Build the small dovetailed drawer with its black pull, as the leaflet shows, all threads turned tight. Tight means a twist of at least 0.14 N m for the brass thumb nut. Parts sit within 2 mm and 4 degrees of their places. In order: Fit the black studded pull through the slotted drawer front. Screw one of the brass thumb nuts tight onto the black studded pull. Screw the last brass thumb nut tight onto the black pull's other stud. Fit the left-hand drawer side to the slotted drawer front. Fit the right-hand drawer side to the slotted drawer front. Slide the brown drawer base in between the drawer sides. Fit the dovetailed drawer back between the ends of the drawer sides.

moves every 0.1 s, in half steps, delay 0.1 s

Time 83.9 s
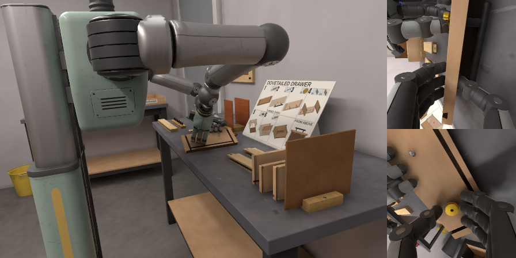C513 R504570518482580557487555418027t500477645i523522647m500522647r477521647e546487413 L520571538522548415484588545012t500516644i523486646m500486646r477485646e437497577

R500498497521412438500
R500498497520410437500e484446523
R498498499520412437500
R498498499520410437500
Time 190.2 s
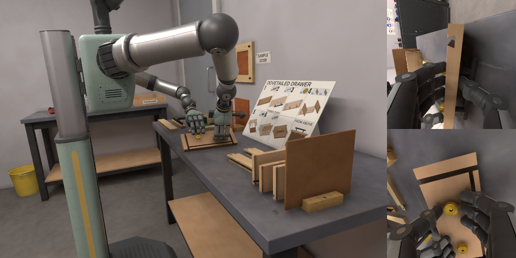C513 R525570526490584554500554416026t500477645i523521646m500522646r477521646e518479420 L502571535517551415491586550013t500516645i523486646m500486646r477486646e435514644

hold
R499500499501500501500
Rt500503499i500498500m500498500r500499500
Rt500505500i500496500m500495500r500496500
Rt500505500
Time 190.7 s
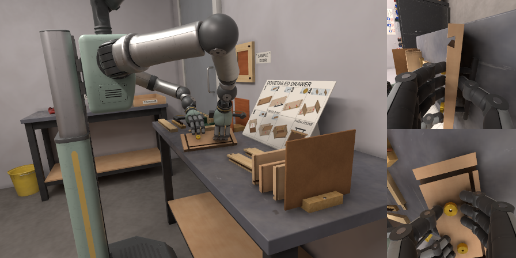C513 R525570526489583555500555417026t500478645i523521646m500521646r477521646e518479420 L502571535517551415491586550013t500516645i523486646m500486646r477486646e435514644

Rt500505500i500496500m500495500r500496500
Rt500501500i500501500m500501500r500501500
Rt500505498i500499500m500498499r500499500
R499500501t500510496i500497499m500495498r500497499
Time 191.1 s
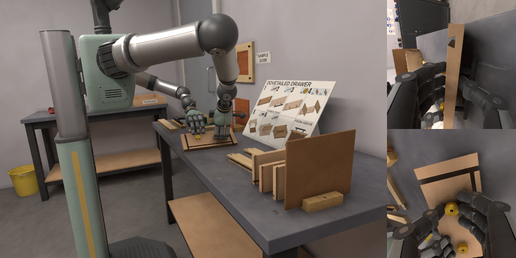C513 R525570526489583555500555417020t500481645i523517646m500518647r477517646e517479419 L502571535517551415491586550013t500516645i523486646m500486646r477486646e435514644

R499500501500500500500t500512495i500495498m500493498r500495498
R497500500499512507500
R499500499494546530500i500496499m500492498r500497499
R499500499488576552500i500498500m500491498
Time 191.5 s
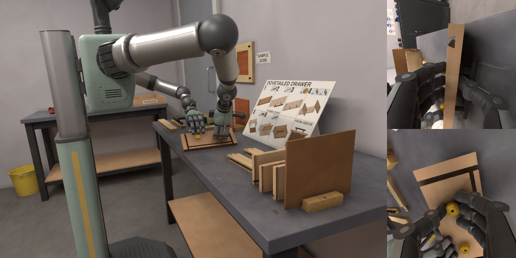C513 R525570527489583555491554417016t500484644i523513645m500518646r477513644e517480419 L502571535517551415491586550013t500516645i523486646m500486646r477486646e435514644

R497500500487590561500t500509497
R497500500487592561500i500499500r500499500e500512500
R497498500487594561500
R496498502487594561500
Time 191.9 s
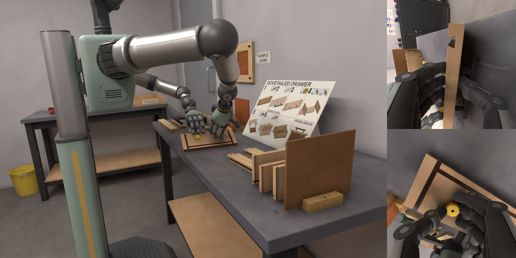C513 R525570526489583555422527443016t500484644i523512645m500518647r477512644e517482419 L502571535517551415491586550013t500516645i523486646m500486646r477486646e435514645

R496498502487592561500t500510497i500499500m500490497r500499500e501508501
R496498502487592561500
R496498502487592561500t500510496
R496498502487592561500t500510496m500489497r500499500
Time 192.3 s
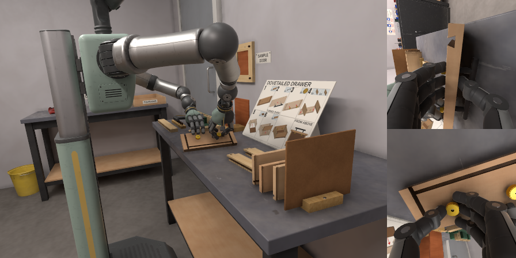C513 R525570526489583555402481508016t500484644i523511645m500518647r477511644e517485418 L502571535517551415491586550013t500516645i523486646m500486646r477486646e435513644

R496498502487592561500t500508497i500501500m500491497r500501500
R497498503487592561500e501510501
R499498501487592561500 Lm500510496
R499496501487592561500
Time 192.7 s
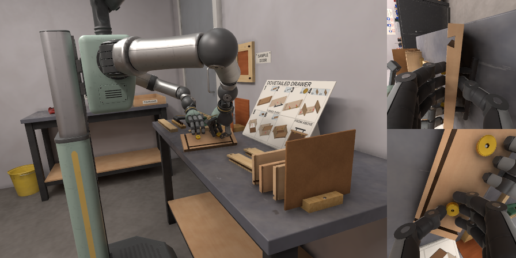C513 R525570526488583555447448567016t500484644i523511645m500518647r477512644e517488417 L502571535517551415491586550013t500516645i523486646m500486646r477486646e435514645

R499496501486592560500t500509497i500499500m500490497r500499501e503508503
R497498500486592560500t500510496r500499500 Le503498497
R497496500487592561500t500509497
R499498501487594561500t500508497
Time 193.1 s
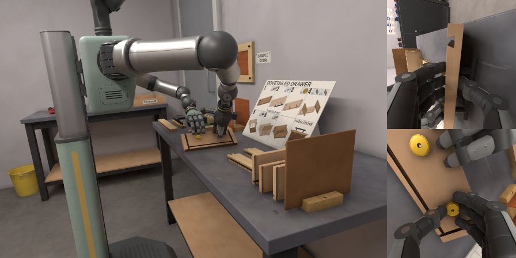C513 R525570527488583555526449582016t500484644i523511645m500518647r477511645e516489417 L502571535517551415491586550013t500516645i523486646m500486646r477487646e435514645

R499500499487594561500t500506498i500501501m500491497r500501501
R500496500487592561500i500502501
R500496500487592561500t500505498
R497498500488582554500t500504499m500495499
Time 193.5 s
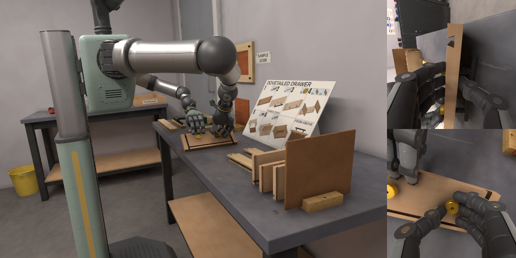C513 R526570526488582555589484543016t500484645i523512645m500517647r477512645e516492416 L502571535517551415491586550012t500516645i523486647m500486646r477487646e435514644

R496498502493548531500t500501500i500499500m500499500e503502506
Rt500499500m500503500r500500499
R499496501i500500499m500503500
Rt500498500i500501500m500502500r500501500
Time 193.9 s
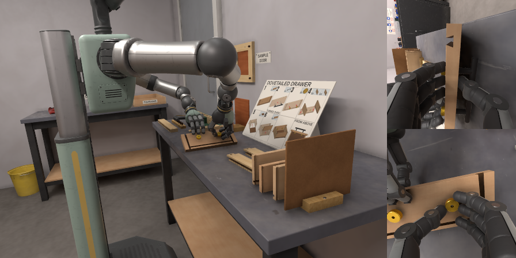C513 R525570527489583555599504515017t500483645i523511645m500518647r477512645e516493416 L502571535517551416491586550012t500516645i523485647m500486646r477487646e435514644

Ri500502500m500502500r500502500
Rt500496499i500505500m500504500r500505500
Rt500494500i500507501r500507501
Ri500507501m500502500
Rt500497500i500505501m500499500r500505501
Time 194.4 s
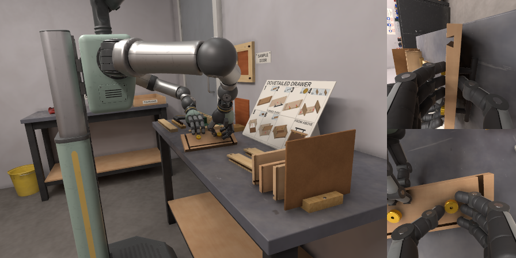C513 R525570527489582555599503515025t500479645i523515645m500522647r477516645e516493416 L502571535517551415491586550012t500516645i523485647m500486646r477487646e435514644

R497498500502488491500i500504501m500499500r500503501
R497498500507454469500
R497498500510422447500
R497498500513408439500e506490508
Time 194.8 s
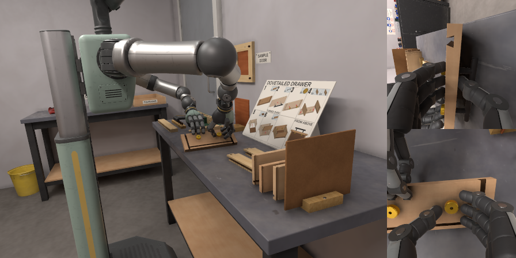C513 R525570527489582556595493530027t500477645i523521646m500522647r477521646e515493416 L502571535517551415491586550012t500516645i523485647m500486646r477487646e435514644

R497498500514406437500r500501500
R499498499514406437500
R499500499513406436500e506488508
R497498500513404436500 Li500512495m500511496
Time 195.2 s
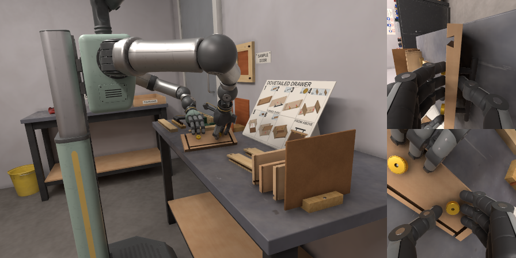C513 R525570527489582555543454578027t500477645i523521647m500522647r477521646e516491416 L502571535517551415491586550012t500516645i523485647m500486646r477487646e435514644

R497498500514404437500
R497498500514406437500e502484504
R499498499514406437500
R497498500513406436500
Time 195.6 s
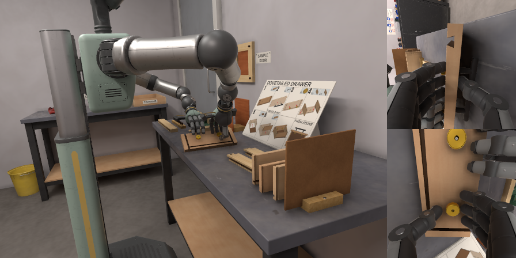C513 R525570527488582555460445574027t500477645i523521647m500522647r477522646e516488417 L502571535517551415491586550012t500516645i523486646m500486646r477487646e435514644

R497498500513406436500
R497498500514406437500
R497498500513406439500e506486505
R497498500513406439500
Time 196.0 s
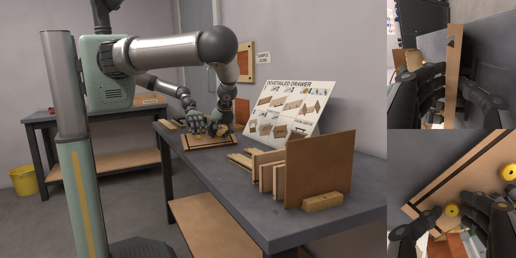C513 R525570527489583555405475518027t500477645i523521647m500522647r477522646e517486418 L502571535517551415491586550012t500516645i523486646m500486646r477487646e435514644

R497498500514406437500
R499498499514406437500e503486503
R499500499513406436500
R497498500513406436500
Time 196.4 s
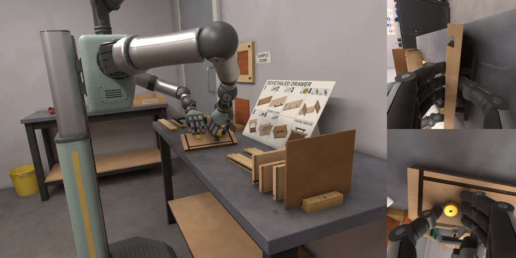C513 R525570526488583555415521451027t500477645i523521647m500522647r477522646e517483418 L502571535517551415491586550012t500516645i523486646m500486646r477487646e435514644

R497498500514406437500e503484506
R499498499514406437500
R499498499514406437500
R499500499513406439500
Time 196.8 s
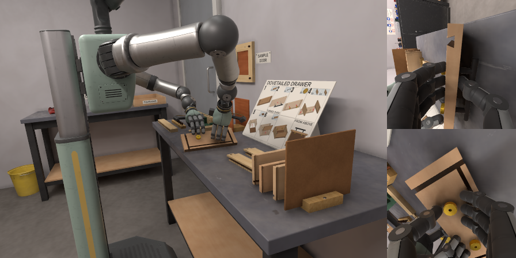C513 R525570527489583555484553417027t500477645i523521647m500522647r477522646e517480419 L502571535517551415491586550012t500516645i523486646m500486646r477487646e435514644

R500500500512418446500
R500498500507454469500
R497498500502484489500
Re502496504
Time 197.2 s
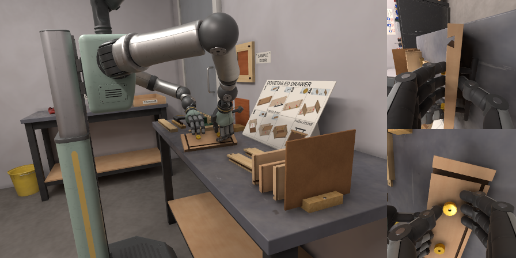C513 R525570526489583555548553430027t500477645i523521647m500522647r477522646e518479420 L502571535517551415491586550012t500516645i523486646m500486646r477487646e435514644

hold
hold
R499496501496502499500
R499496504491502498500t500501500i500498500m500498500r500499500
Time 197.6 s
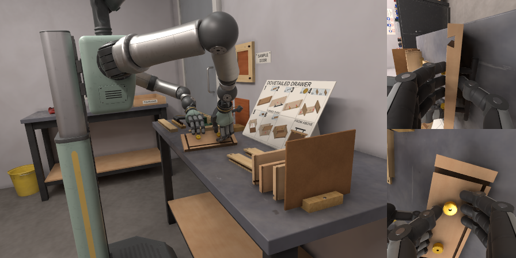C513 R525570527489583555550553431027t500477645i523521647m500522647r477522646e518478420 L502571535517551415491586550012t500516645i523486646m500486646r477487646e435514645

R499496504493500499500t500504500i500495500m500495500r500495500
Rm500495500
Rt500504500i500495500m500495500
Rt500504500m500496500r500496500
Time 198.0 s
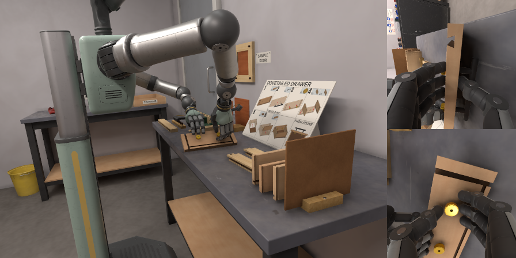C513 R525570527490585552550549429021t500479645i523518647m500518647r477518646e519476423 L502571535517551415491586550012t500516645i523486646m500486646r477487646e435514644

R497500500t500501500i500499500m500499500r500501500
Rt500508497i500497499m500495498r500497499
Rt500516493i500493497m500491496r500493497
Rt500521490i500490496m500488495r500489496
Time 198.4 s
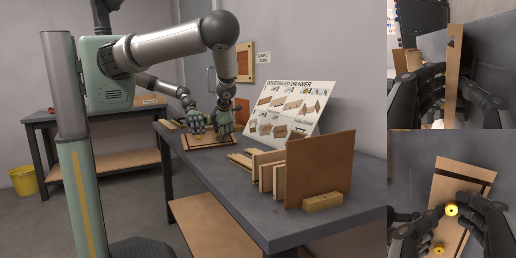C513 R525570527490585552550549429017t500482644i523514646m500517647r477516646e519476423 L502571535517551415491586550012t500516645i523486646m500486646r477487646e435514644

Rm500487495
Rt500518492i500494498m500484494r500494498
hold
Rt500516493r500499500
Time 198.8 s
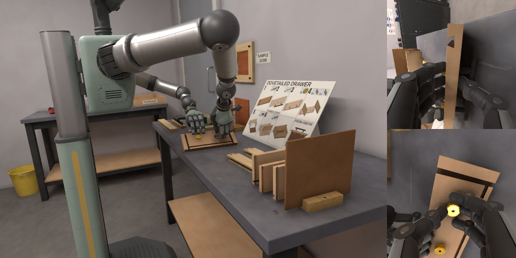C513 R525570527490585552550549429015t500485643i523505643m500518647r477506642e519476423 L502571535517551415491586550012t500516645i523486646m500486646r477486646e435514644

R500500497500506503500t500514495i500500501m500484495r500501501
R500500497495530520500t500513495i500501501
R500500497490556537500t500512495i500502501m500485495r500502501
R499500499488570546500t500510496i500502501m500488497r500502501e504504504
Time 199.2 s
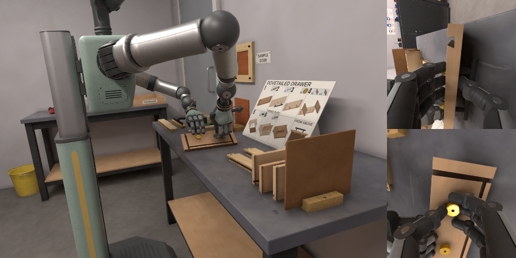C513 R525570527489585551534552421015t500485644i523505643m500518647r477506643e519477423 L502571535517551415491586550012t500516645i523486646m500486646r477486646e435514644

R499500499489570544500t500507498m500491498
R499502499493544529500t500502499i500499500m500497499r500499500
R496502499498516511500t500499500m500499500
Ri500500499m500500499r500500499
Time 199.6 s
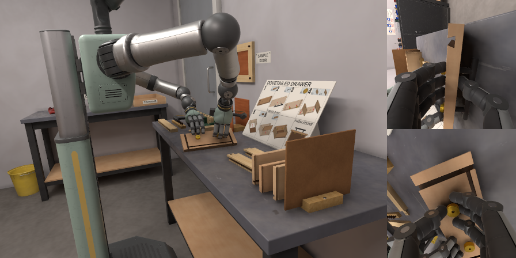C513 R526570527487585551488549414017t500484644i523506644m500519647r477507644e519478423 L502571535517551415491586550012t500516645i523486646m500486646r477486646e435514644

Rt500499500m500501500
Ri500502500r500502500
Rt500497500i500504501m500503500r500504501
Rt500492501i500511502m500506500r500511502
Rt500490501i500514503r500513503
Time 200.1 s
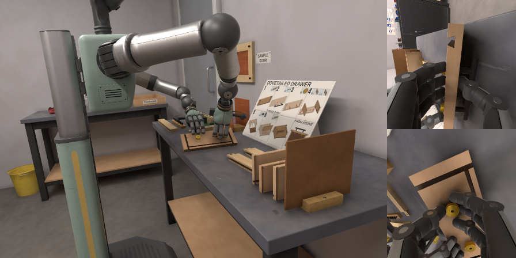C513 R525570527487585551487549414020t500482644i523507643m500520647r477508643e519478423 L502571535517551415491586550012t500516645i523486646m500486646r477486646e435514644

Rt500489501i500513502m500503499r500512502
R499498501t500490501m500500499
Rt500492501i500505501m500499500r500504501
Rt500494501m500499500r500502501
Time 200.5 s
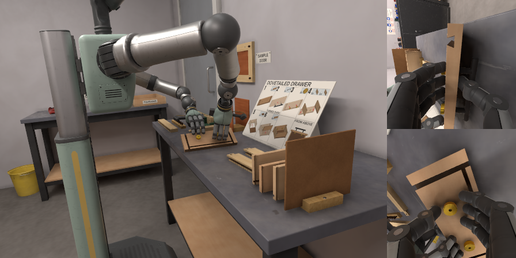C513 R525570527487585551487549414033t500474644i523521646m500525647r477521646e519478423 L502571535517551415491586550012t500516645i523486646m500486646r477487646e435514644

hold
Rt500498500r500501500
hold
Rt500500501
Rt500501501
R497500503t500502500
R497502506499500501500t500501500i500499500m500498500r500499500
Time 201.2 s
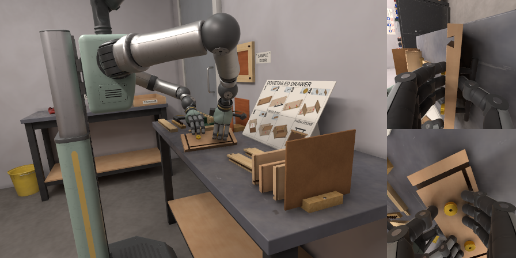C513 R525570527487585551487550414036t500470645i523523646m500524647r477523646e519478423 L502571535517551415491586550012t500516645i523486646m500486646r477487646e435514644

Rt500505500i500495500m500495500r500495500
Rt500508500m500495500
Rt500511500i500495500m500495500r500495500
Rt500511500i500495500m500495500r500495500
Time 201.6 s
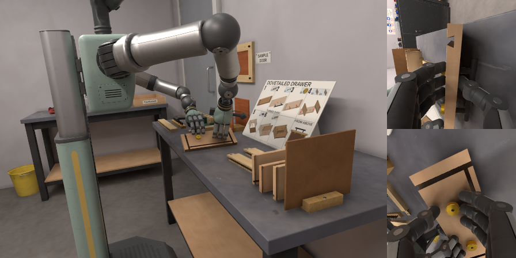C513 R525569528487585551487550414028t500474645i523519647m500520647r477520646e519478423 L502571535517551415491586550012t500516645i523486646m500486646r477487646e435514644

Rt500505500i500496500m500499500r500495500
Rt500505500
Rt500505498i500498499m500496498r500499499
Rt500513495i500495498m500491497r500496498
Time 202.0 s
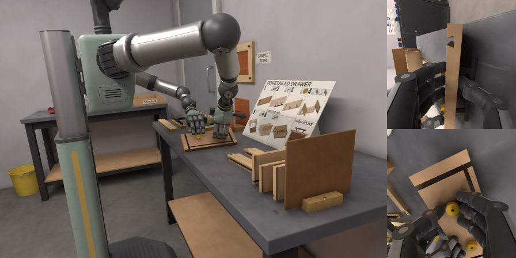C513 R526570528487585551487550414021t500480645i523515646m500520647r477515646e519478423 L502571535517551415491586550012t500516645i523486646m500486646r477487646e435514644

Rt500520491i500491497m500487496r500492497
R497502500497504503500t500520491i500491497m500487496r500491497
R497502497494528519500i500494497m500486495
R497502497490556537500t500515494i500496499m500484495
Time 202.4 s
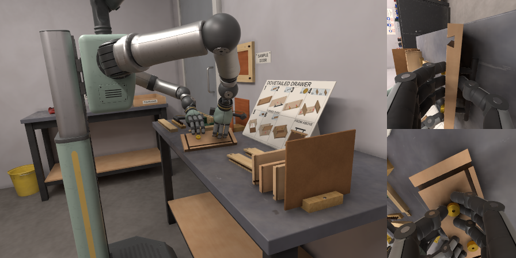C513 R525570528487585551482548414015t500486643i523507643m500520647r477507643e520478424 L502571535517551415491586550012t500516645i523486646m500486646r477487646e435514644

R497504497488570546500t500509497i500501501m500487497r500501501
R497504497488570546500t500508497m500487497r500502501
R496504499492544530500t500507497i500503501m500488496r500503501
R494502500498516511500t500506498i500503501m500488497r500503501
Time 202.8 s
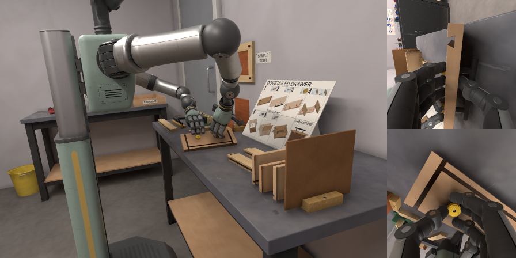C513 R526570528485585551433529432016t500486643i523506644m500520647r477507644e519481423 L502571535517551415491586550012t500516645i523486646m500486646r477487646e435514644

Rt500504499i500503501m500489497r500503501
Rt500504499m500490497
Rm500488497
Rt500503499i500502501m500490497r500502501
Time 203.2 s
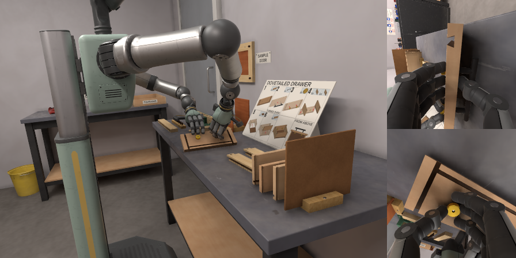C513 R526570528484584551430527434016t500485644i523509645m500520647r477510645e519482422 L502571535517551415491586550012t500516645i523486646m500486646r477487646e435514644

R494502500498512509500t500502499e503496503
R494502500492546530500t500503499
R496502499489562542500
R497502500493540529500t500506498
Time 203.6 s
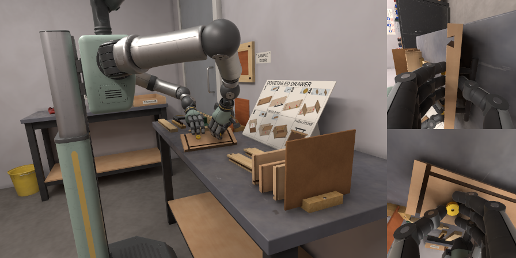C513 R525570528484584552415515449016t500484644i523510645m500518647r477511645e519482422 L502571535517551415491586550012t500516645i523486646m500486646r477487646e435514645

Ri500499500m500491497r500499500
R496504499499502501500t500507498m500490497
R496504499
hold
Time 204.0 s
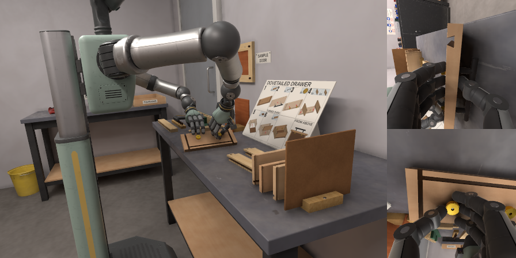C513 R526570528483583553409508459016t500484644i523510645m500518647r477511645e519483422 L502571535517551415491586550012t500516645i523486646m500486646r477487646e435514644

Rt500504499m500494498
Rt500501500m500499500
Rt500499500i500501500m500501500r500501500
hold
Rt500498500i500502500m500501500r500502500
Rt500498500i500502500r500502500
Rt500494500i500505500m500504499r500505500
Rt500490501i500511501m500507499r500510501
Rt500488501r500510501
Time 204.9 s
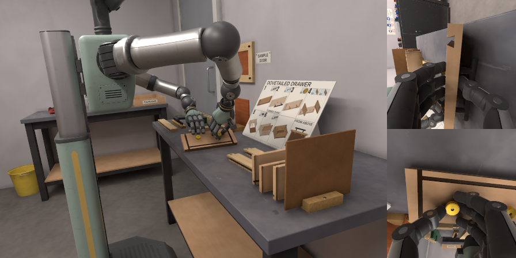C513 R525570528483583552409507459022t500482643i523513645m500522647r477514645e519483422 L502571535517551415491586550012t500516645i523486646m500486646r477487646e435514644

Rt500488502i500508501m500502500
Rt500489501m500498500
Rt500491501r500502500
R500496497t500494501
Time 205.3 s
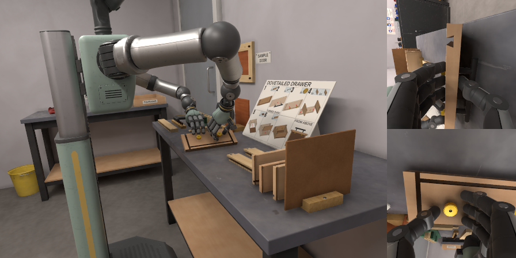C513 R525570528483583552409507459035t500472644i523522646m500525646r477522646e519483422 L502571535517551416491586550012t500516645i523485646m500486646r477487646e435514644

R501484490i500501500
R502474486t500501501
R502472483t500506500
R502476486
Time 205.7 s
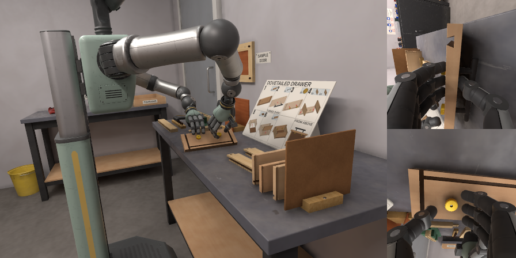C513 R526567526483584552409507459037t500469645i523523647m500524646r477523646e518482420 L502571535517551415491586550012t500516645i523485646m500486646r477487646e435514644

R501486493t500505500
hold
hold
hold
hold
